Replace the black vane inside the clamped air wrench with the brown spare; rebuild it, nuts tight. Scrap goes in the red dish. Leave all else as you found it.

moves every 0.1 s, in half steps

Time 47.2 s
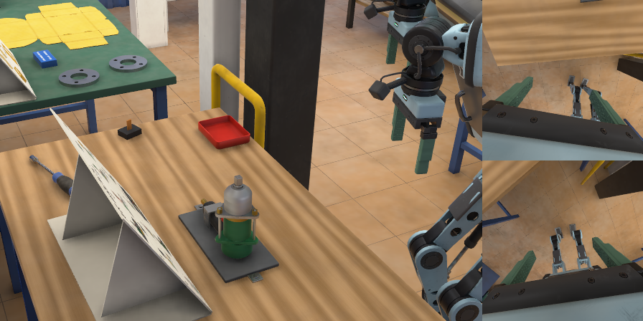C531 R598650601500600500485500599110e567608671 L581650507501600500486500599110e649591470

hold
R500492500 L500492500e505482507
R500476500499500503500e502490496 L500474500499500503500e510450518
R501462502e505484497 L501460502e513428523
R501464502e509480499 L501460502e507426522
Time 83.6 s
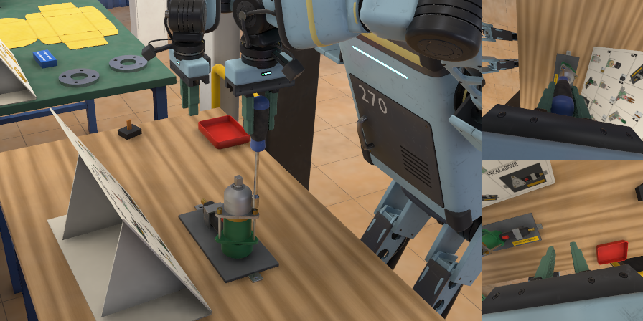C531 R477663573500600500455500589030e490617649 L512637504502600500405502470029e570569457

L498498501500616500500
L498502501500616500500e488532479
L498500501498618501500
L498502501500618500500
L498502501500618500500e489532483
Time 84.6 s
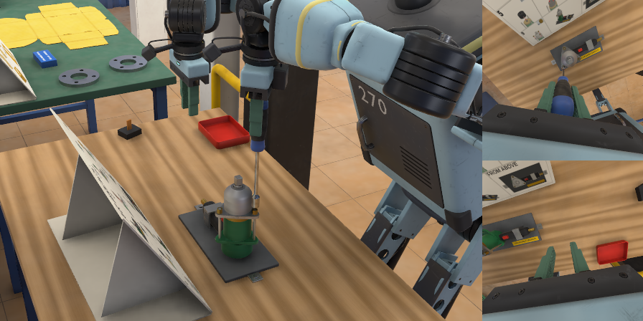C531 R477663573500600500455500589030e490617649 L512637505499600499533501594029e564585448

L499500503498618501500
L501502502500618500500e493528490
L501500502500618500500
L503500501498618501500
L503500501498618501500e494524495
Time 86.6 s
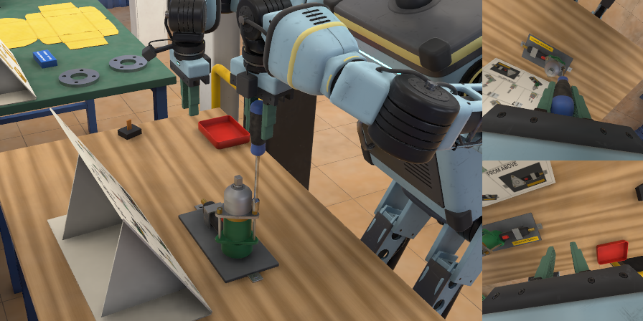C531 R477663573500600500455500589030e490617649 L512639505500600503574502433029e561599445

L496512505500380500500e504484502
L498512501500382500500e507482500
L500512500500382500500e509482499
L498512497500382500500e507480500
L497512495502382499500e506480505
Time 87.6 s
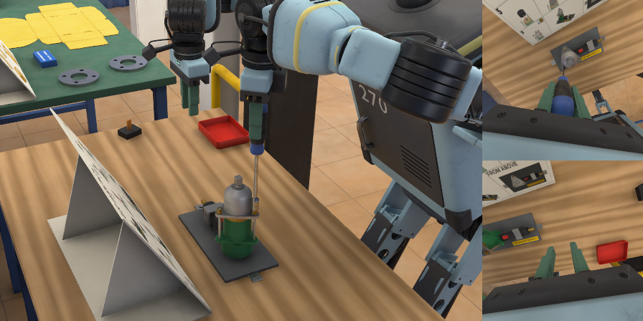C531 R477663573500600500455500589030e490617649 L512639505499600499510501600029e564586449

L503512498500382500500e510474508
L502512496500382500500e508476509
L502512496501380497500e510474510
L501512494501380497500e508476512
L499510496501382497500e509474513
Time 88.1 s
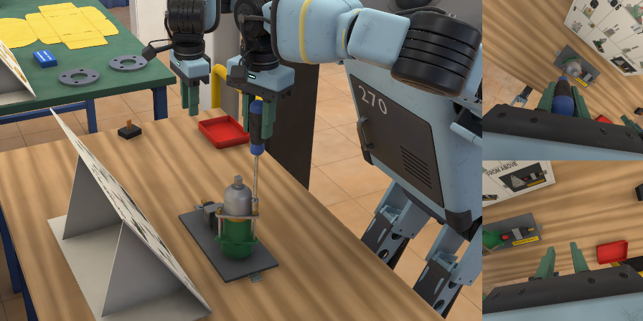C531 R477663573500600500455500589030e490617649 L512639504501600499416501554029e567578451

L500510500501382497500e507472517
L501510502499380498500e508472519
L504510502500380500500e511470519
L504510502500390500500e512472518
L503510501500430500500e508482512
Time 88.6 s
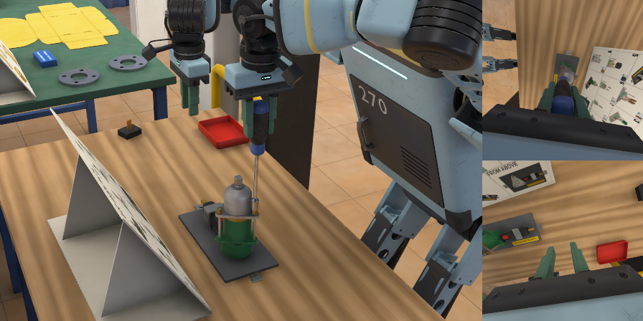C531 R477662573500600500455500589030e490617649 L512639505502600500412501452029e570570456

L500510500502472499500e501496504
hold
hold
L501498502500500500500
L501488502500508500500
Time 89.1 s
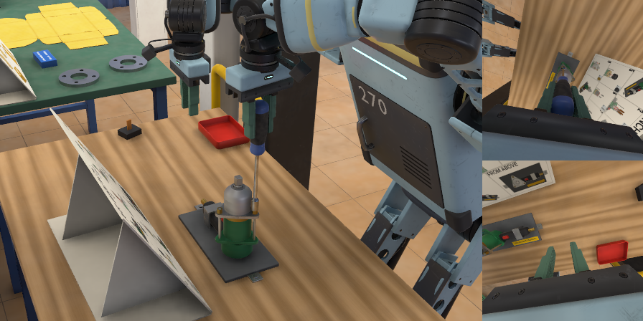C531 R477663573500600500455500589030e490618649 L512639505502600500419502442029e570569457

L500484500500546500500
L499488498500590500500e491520484
L499496498500610500500e488528482
L497500499501614502500
L497504499500614500500e486534483
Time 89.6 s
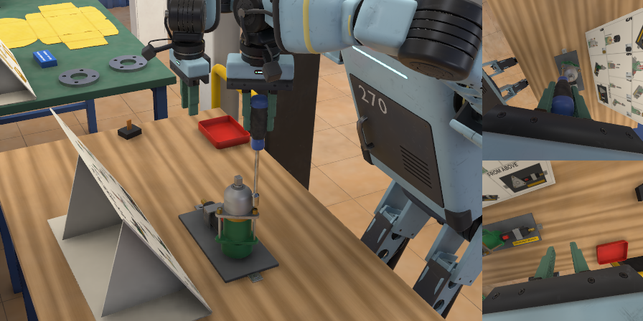C531 R477663573500600500455500589030e490617649 L512636505501600500401501515029e568575453

L497500499498614501500
L498500501498614501500e488528489
L498502501500614500500
L498502501500614500500e490526490
L499502503500614500500
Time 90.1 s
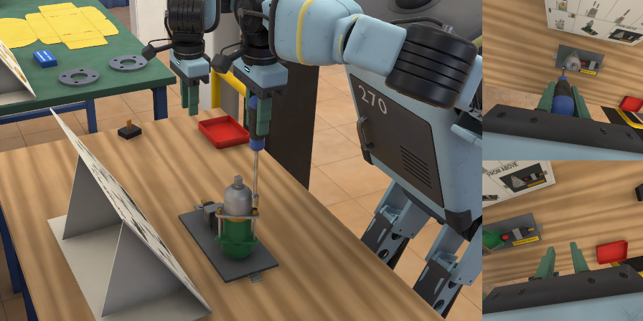C531 R477662573500600500455500589030e490617649 L512637505500600499466501594029e565583450

L499500503498614501500
L501502502498612501500e494522492
L501500502500614500500
L501500502500614500500
L501500502498614501500e491526494
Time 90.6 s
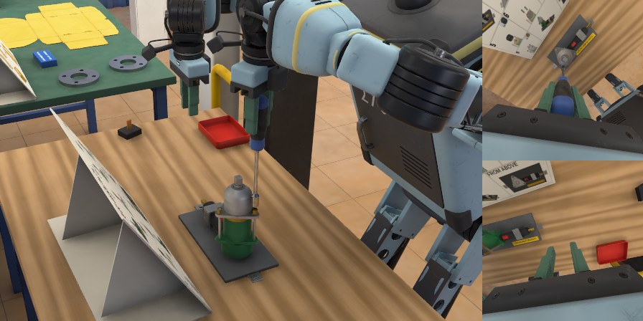C531 R477662573500600500455500589030e490617649 L512637505499600500566501575029e563590447

L501502502498614501500
L501500502500614500500e495518496
L500502500500614500500
L502500499498614501500
L503502501498614501500e493522497
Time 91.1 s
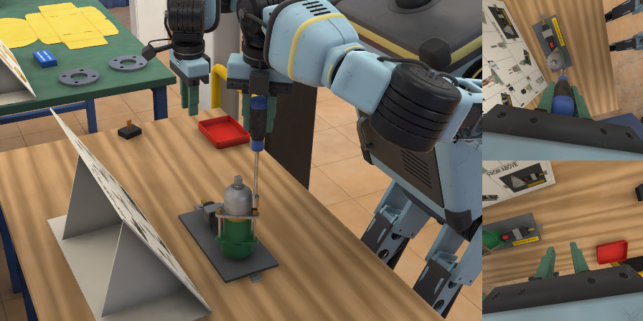C531 R477663573500600500455500589030e490617649 L512637505499600501597502477029e561597446

L503500501498614501500
L502500499500614500500
L502500499500614500500e494520499
L502502499500614500500
L502500499498614501500e496514501
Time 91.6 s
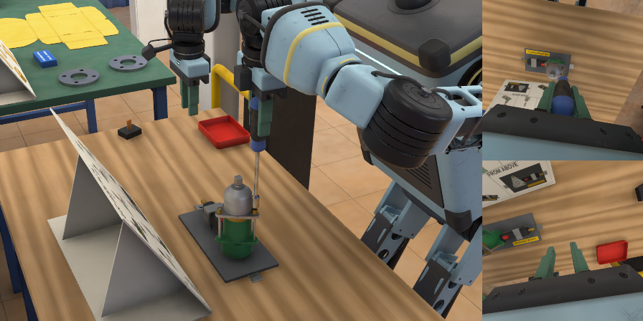C531 R477662573500600500455500589030e490617649 L513637505500600502526502403029e559602446

L499502498500606500500
L500504500500566500500e498504501
L500508500500524500500e505494497
L500510500e508488494
L500514500500492500500e507490495
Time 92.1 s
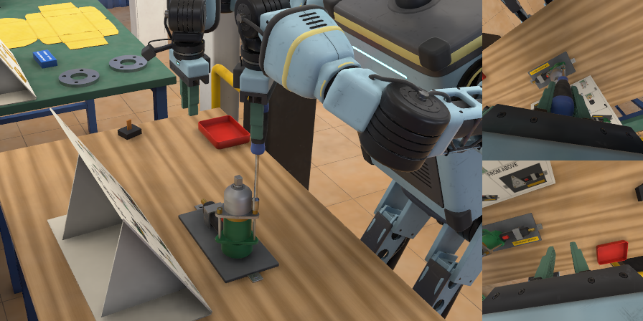C531 R477663573500600500455500589030e490617649 L513639505501600501476502403029e559603446

L498512501500452500500e505492497
L497512502500410500500e506486498
L499512503502390499500e506486498
L499512503502384499500e509484496
L500510500502386499500
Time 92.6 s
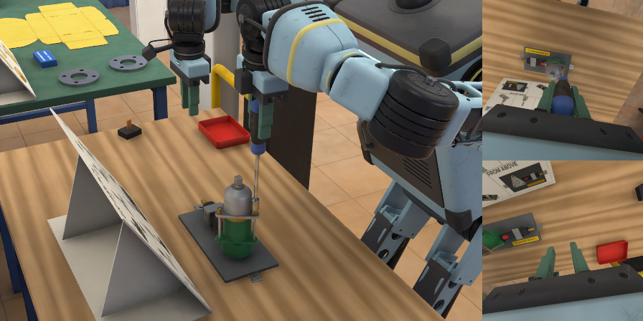C531 R477663573500600500455500589030e490617649 L513639505500600502549501413029e561598446

L499510498502384499500
L496510498502384499500e506484501
L496510498500386500500e505480504
L494510499499386498500e503480505
L496510501499386498500e502478511
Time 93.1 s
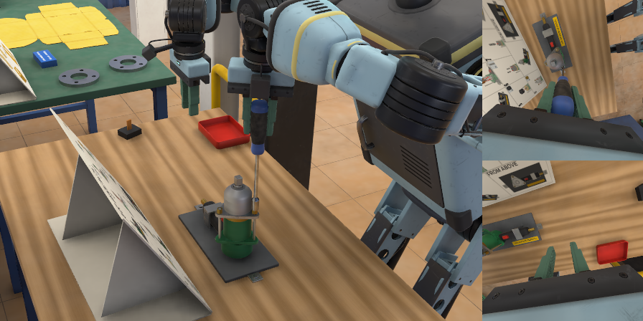C531 R477663573500600500455500589030e490617649 L512639505499600501600501501029e562592446

L497510499500390500500e505480507
L500510500500392500500e502490503
L499510498500390500500e503494501
L501510497500388500500e507484503
L499510496502384499500e508480504
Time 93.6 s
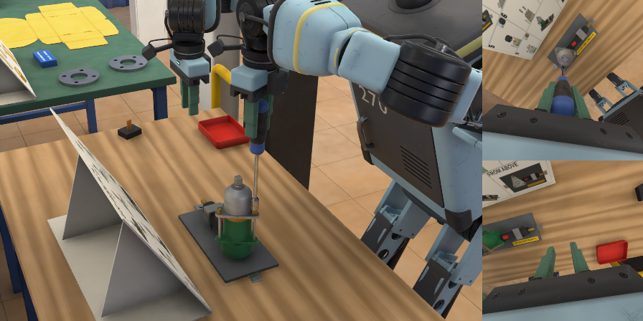C531 R477663573500600500455500589030e490617649 L512639505498600499551502586029e564587448

L498510494502384499500e511476505
L499510496502384499500e508474509
L499510498500384500500e506474513
L498510501499384498500e505476514
L499510503500384500500e505478514
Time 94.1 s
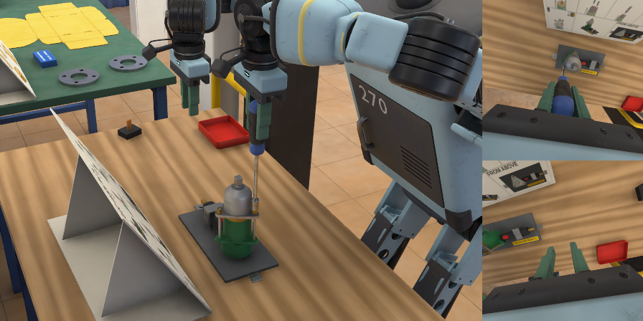C531 R477663573500600500455500589030e490617649 L512639505500600499458501591029e566580451

L503510501500386500500e509474513
L504510499500386500500e511474512
L503510498502386499500e513472513
L502510496502384499500e513470515
L502508499502384499500e512470518
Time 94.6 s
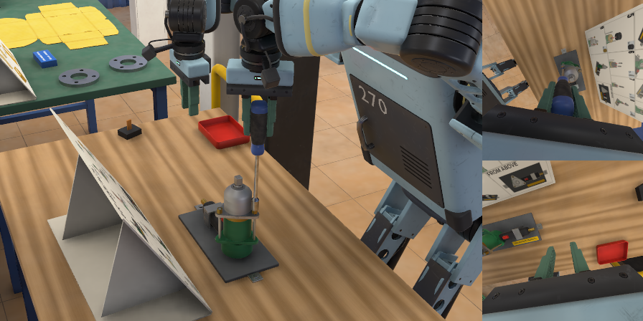C531 R477663573500600500455500589030e490617649 L512639504501600500400501497029e569572455

L501508502500388500500e509472523
L499508503499422498500e505480518
L498508501500468500500
hold
hold
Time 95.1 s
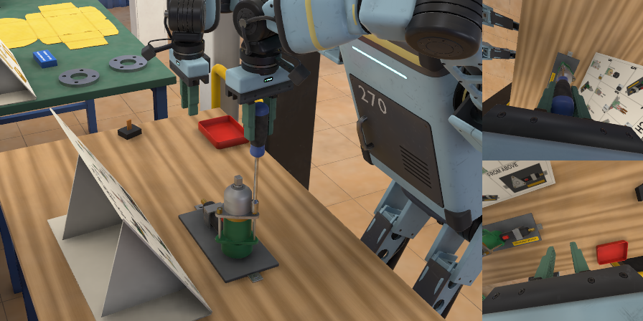C531 R477662573500600500455500589030e490617649 L512640505502600500417502445029e571568458

L500488500
L500478500500508500500
L500480500498548501500
L501492497498590501500
L500498493500612500500e490532475
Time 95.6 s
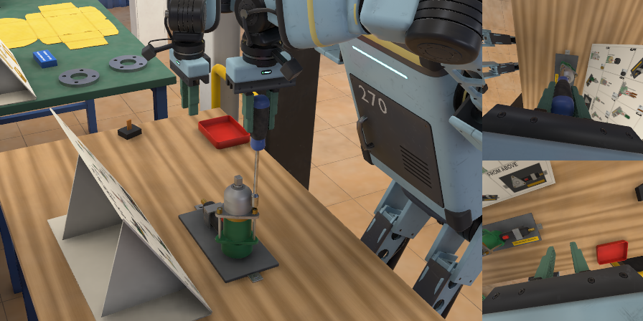C531 R477662573500600500455500589030e490617649 L512636504501600499403501477029e570570456

L498498489500616500500
L495498486500616500500e490532478
L491498484499616498500e491532480
L488496482500614500500e489532483
L483498482498614501500e488532486
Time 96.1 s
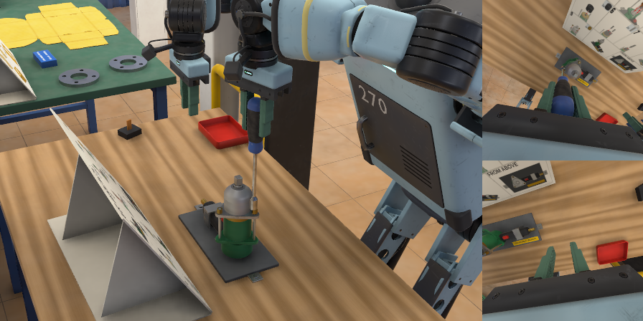C531 R477663573500600500455500589030e490617649 L511636501501600499434501575029e568579450

L477494484498614501500e484532491
L475498488500612500500e481532496
L470498491500612500500e479528502
L469500497498610501500e480524506
L469500504498610501500e478524510
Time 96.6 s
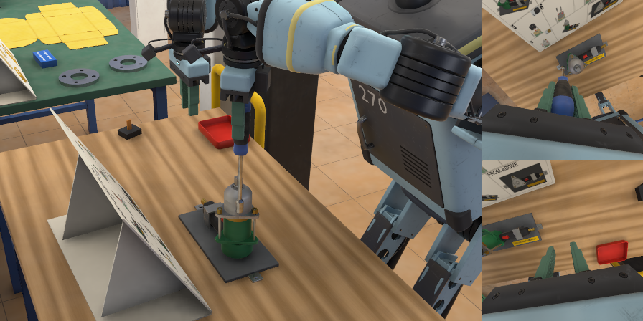C531 R477663573500600500455500589030e490617649 L503635498499600500533501595029e563587449

L470502509498612501500e474524515
L473504514500612500500e475522517
L476508519500614500500e475524517
L480504521499616503500e480518516
Re500504500 L487506521498616501500e481520515
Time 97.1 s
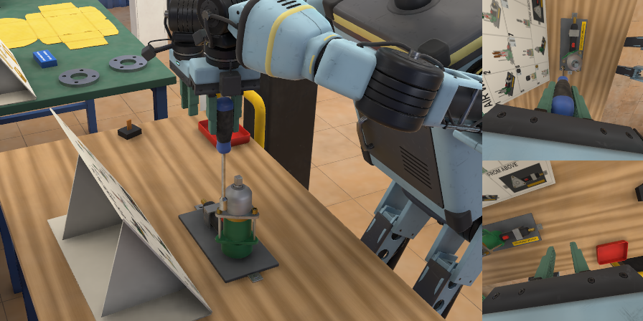C531 R477663573500600500455500589030e490618649 L496636502499600501599501517029e556593454

L494506519498616501500e483522511
Re501492502 L496504519501616502500e488516511
L502506513500616500500e489520505
L503500508498616501500e494516502
L502504503500618500500e494516502
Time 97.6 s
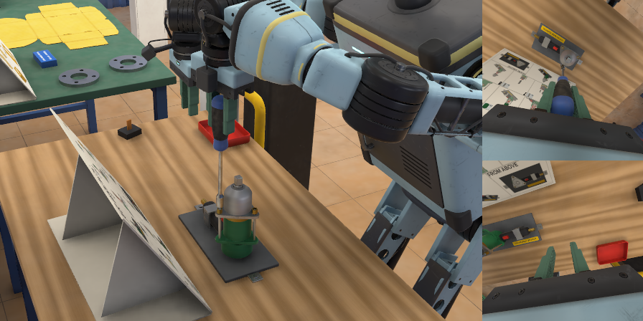C531 R477663573500600500455500589030e490617649 L496637506500600501560501420029e553598456

L501500502500616500500
L502498499500614500500
L501504497500614500500e497512499
L499500498501582502500
L499498498500534500500
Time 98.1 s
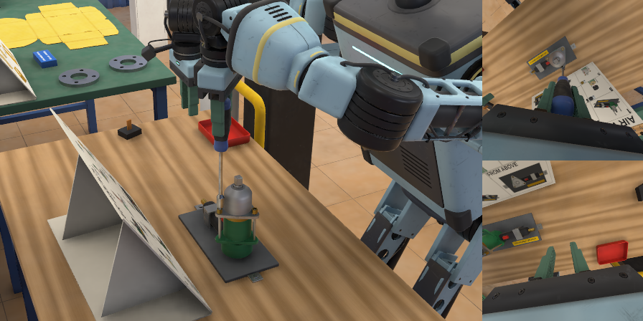C531 R477663573500600500455500589030e490617649 L496637506501600501466502406029e552601456

L502500499500508500500
hold
hold
hold
hold
L498500501500490500500
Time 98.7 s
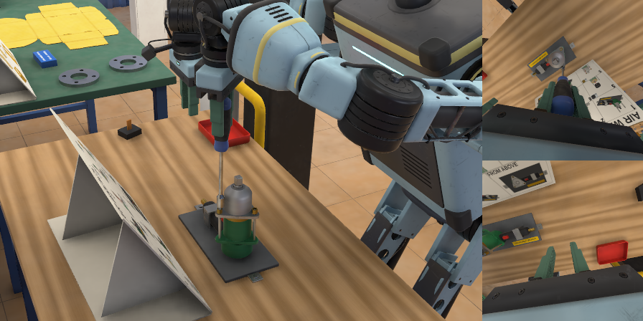C531 R477663573500600500455500589030e490617649 L496638506501600501463502407029e552602456

L498500501500480500500
L499500503500476500500
L499500503500476500500
L498504501
L498508501500496500500
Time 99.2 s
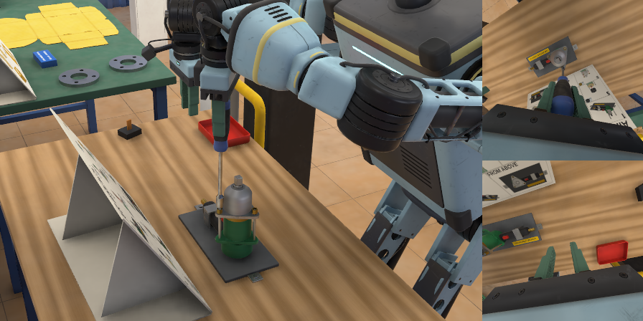C531 R477663573500600500455500589030e490617649 L496638506501600501480502402029e552602456

L500514500
L500516500500492500500
L500512500499454498500e503496498
L500512500499412498500e505492497
L500512500499392498500e505492497
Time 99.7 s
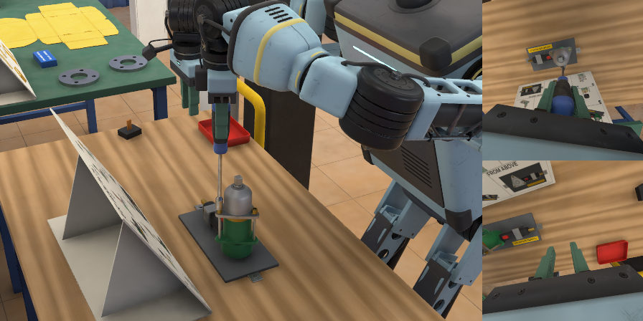C531 R477663573500600500455500589030e490617649 L496639506500600501514501401029e552601456

L499512498501388497500e503494498
L497512499501388497500e503496498
L496512501499388498500e503494501
L498512504499388498500e502488503
L498512504500388500500e502486503
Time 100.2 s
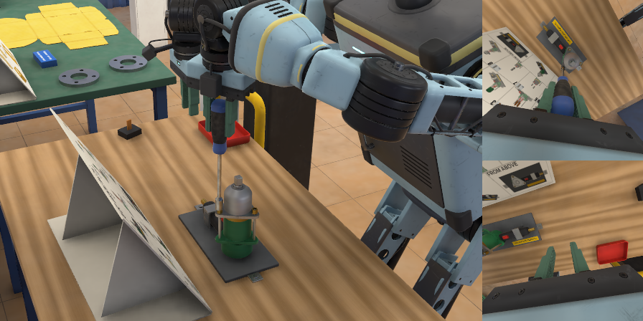C531 R477662573500600500455500589030e490617649 L495639507499600501593501462029e553597456

L499512503500388500500e503492501
L500512500502388499500e504490499
L499512498503390501500e508486497
L499512498503388501500
L496512498502388499500
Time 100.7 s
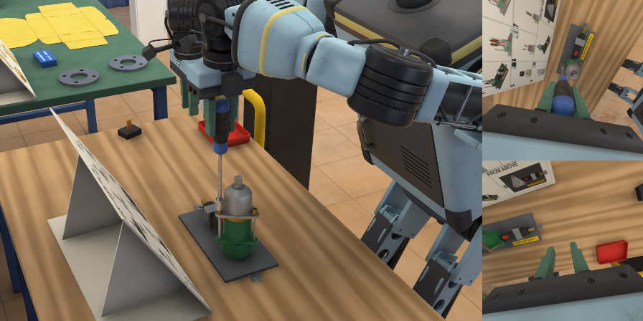C531 R477663573500600500455500589030e490617649 L495639506498600499579502561029e554593457

L494512499502388499500e501490504
L496512501500388500500e502486506
Re500500500 L497512502501388502500e503484508
L498512501501388502500e507484503
L502512499501388502500e507486500
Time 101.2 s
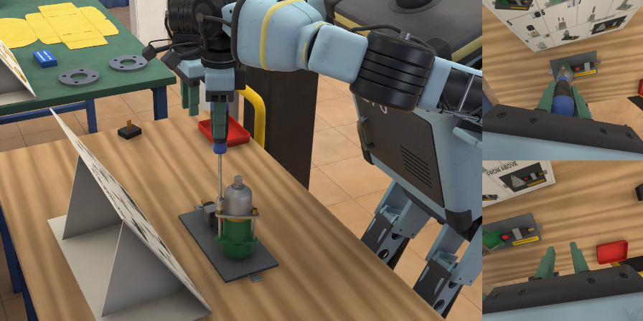C531 R477663573500600500455500589030e490617649 L495639506500600498487502599029e555588459

L502512499501390502500e510482500
L502512496501388502500e505484504
L499512496500388500500e506484505
L498512497500388500500e506482508
L497512499500388500500e503482512
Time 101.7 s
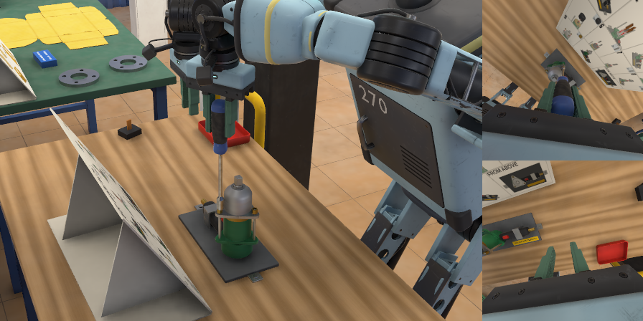C531 R477662573500600500455500589030e490617649 L495639506501600499408502539029e557583461

L497512502500388500500e505480514
L498512501500388500500
L501512502499396503500
L502512499499434503500
hold
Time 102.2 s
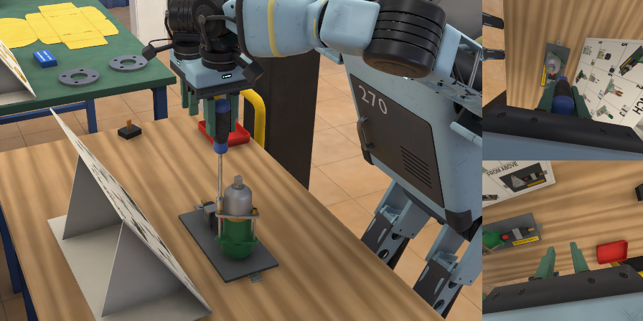C531 R477662573500600500455500589030e490617649 L496639506501600500412501452029e559578464

L499512498500496500500
hold
L497510499
L499500498
L499488498498508501500
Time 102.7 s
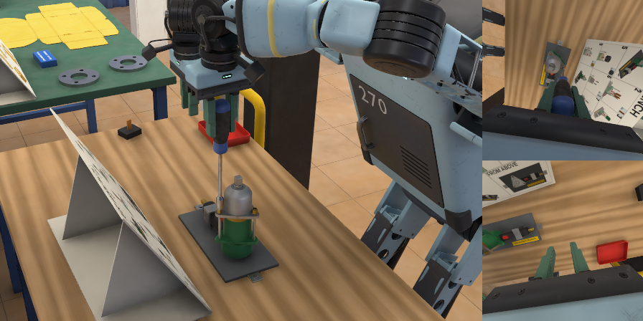C531 R477663573500600500455500589030e490617649 L495639506502600500413501451029e559578464

L499484498498548501500e499502498
L500488500500592500500e495512493
L500498500499612498500e493520490
L497500499500614500500
L497500499500614500500e494522487
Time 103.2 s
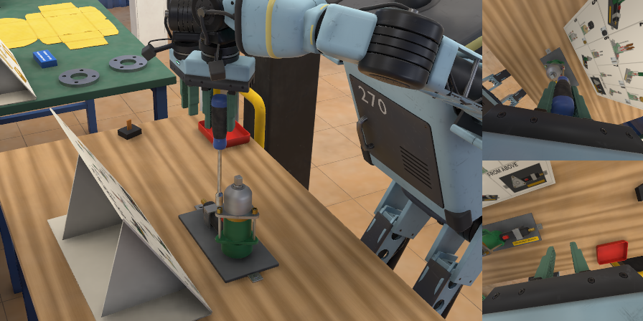C531 R477662573500600500455500589030e490617649 L495637506500600499407501536029e557581462

L499502498499616498500
L498502501499616498500
L499502503500614500500e493524490
L499500503500616500500
L501500502500616500500e495516493
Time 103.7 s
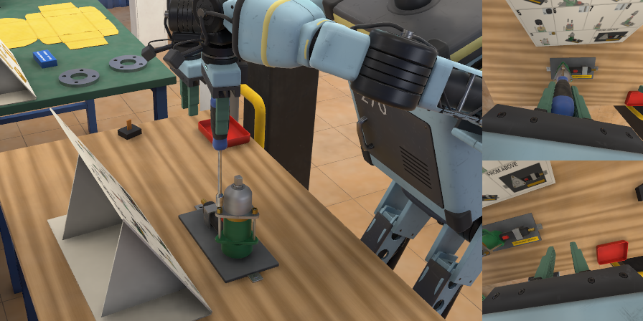C531 R477663573500600500455500589030e490617649 L495637506499600499489501599029e555588459

L498500501500616500500
L500502500500616500500
L501504502500616500500e495518493
L501500502498616501500
L501500502498616501500
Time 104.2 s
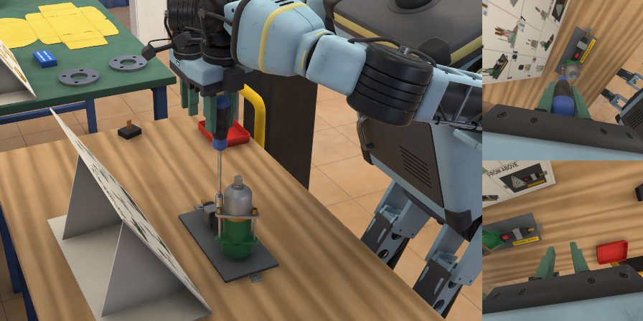C531 R477662573500600500455500589030e490617649 L495637506498600500583501556029e554592457

L501502502499616498500e497520495
L502500499499616498500
L503500501500616500500e496514498
L501500502500616500500
L502502499500616500500
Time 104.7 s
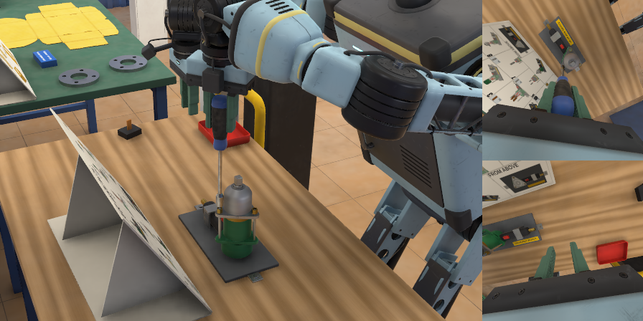C531 R477662573500600500455500589030e490617649 L495637506500600501588501452029e553597457

L502504499500616500500e496514498
L502500499500616500500
L502498499500616500500
L500500500500608500500e498508501
L499504498500568500500
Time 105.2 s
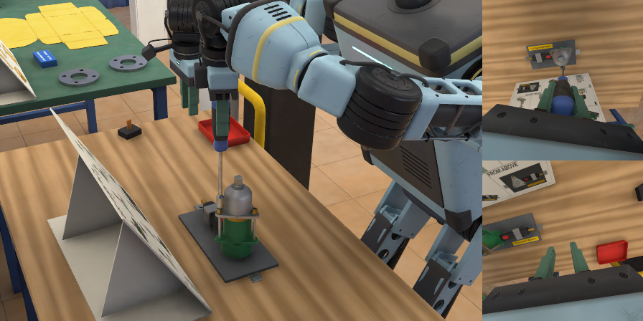C531 R477662573500600500455500589030e490617649 L496638506501600501505501400029e552601457

L500506500
L500514500500504500500
L500516500501492502500
L500512500500454500500
L497512499500412500500
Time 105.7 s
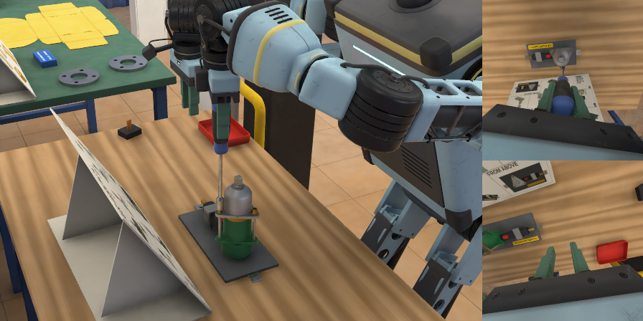C531 R477662573500600500455500589030e490617649 L496639506501600501523501403029e552602456

L497512502500392500500e503492498
L497512502500388500500e503486501
L498512504500390500500e505492497
L499512503500388500500e505492497
L499512498501388502500e505494494
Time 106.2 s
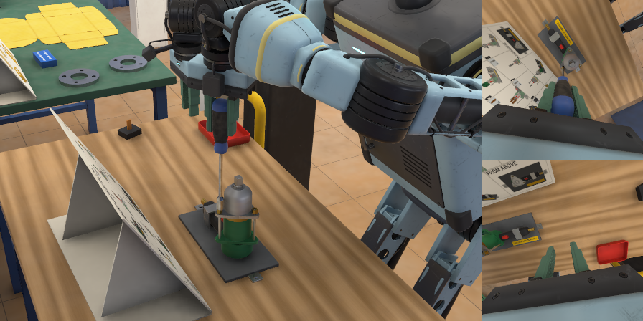C531 R477663573500600500455500589030e490617649 L496639507499600501592501460029e553598456

L498512497500388500500e507492495
L495512496500388500500e504490499
L495512496500388500500e502486503
L493512497499388498500e502486506
L494512499499386498500e500488507
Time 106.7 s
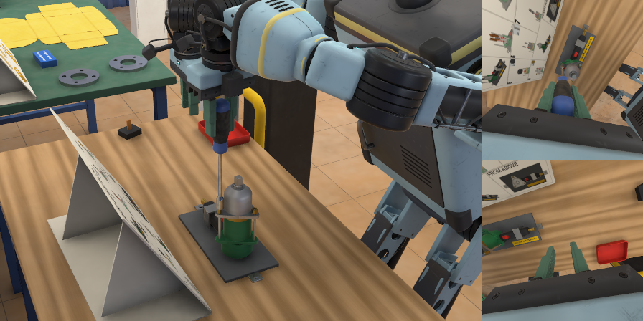C531 R477663573500600500455500589030e490617649 L495639506499600501575500567029e554594457

L497512499498386501500e500484507
L500512500498388501500
L501510497500388500500
L501510494500390500500e506488501
L501510494500388500500e503484505
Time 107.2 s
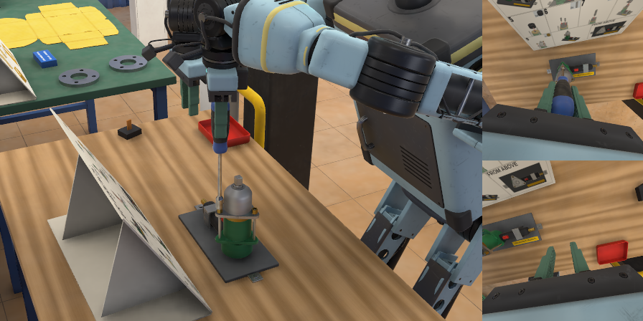C531 R477663573500600500455500589030e490617649 L495639506499600499491501600029e555590458

L499510496499386498500e505484507
L498510497499388498500e504482509
L498510497499388498500e502480513
L500510500500388500500e502482511
L501510502500388500500e504482509
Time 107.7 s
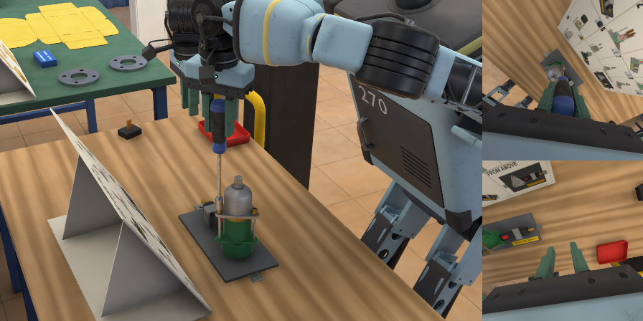C531 R477663573500600500455500589030e490617649 L495639506501600499406501533029e556585460

L504510502500388500500e507480507
L506510501500388500500e507480507
L503510501500388500500e510476510
L500510500502396499500
L499510498502432499500
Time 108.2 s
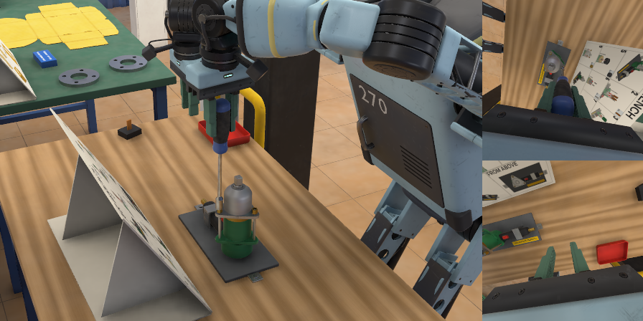C531 R477663573500600500455500589030e490617649 L495639506501600499419501441029e558578463

hold
hold
hold
L498498501
L499488503500506500500
L498484501500546500500
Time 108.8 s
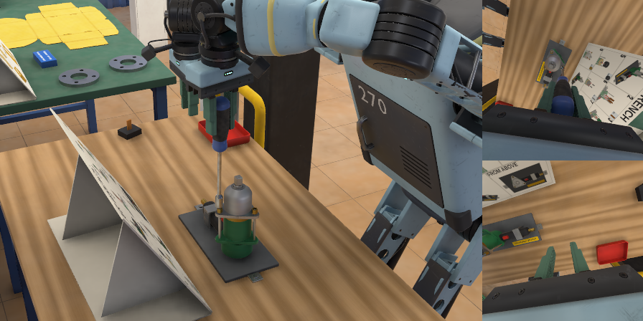C531 R477663573500600500455500589030e490617649 L495637506501600500418501442029e559578463

L500488500500592500500e495512493
L499496498500612500500e494516492
L497500499500614500500
L497502499500616500500
L497500499500616500500e493522490
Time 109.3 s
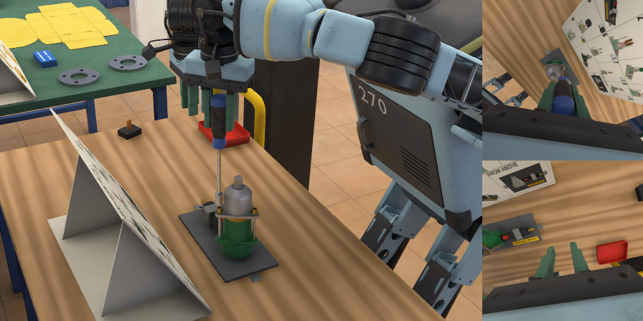C531 R477662573500600500455500589030e490617649 L495636506500600499409501542029e557583461

L500502500499616498500
L499502503498616501500
L499502503500616500500e493522493
L498500501500616500500
L498500501499616498500e495518496
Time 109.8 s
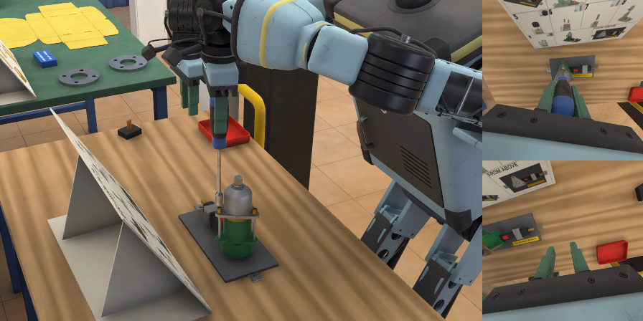C531 R477662573500600500455500589030e490617649 L494637506499600499495501600029e555589459

L501502502499616498500
L502500503500616500500e497514495
L501502502500616500500
L501500502500616500500
L501502502500616500500e497518495
